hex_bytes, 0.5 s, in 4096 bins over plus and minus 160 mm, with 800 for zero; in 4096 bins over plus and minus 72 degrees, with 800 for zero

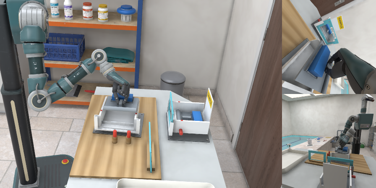R -54 739 1180, 0 86 -52, 99 -6 -9, 2, tips 15 35 124, 16 59 126, 7 45 63, -10 42 56, -22 41 51. Base. Camera 874, 3 51 86, 100 -5 0

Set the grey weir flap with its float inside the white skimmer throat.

82779685078080984FFF2800800800800800800800800800800800800800800800800800800
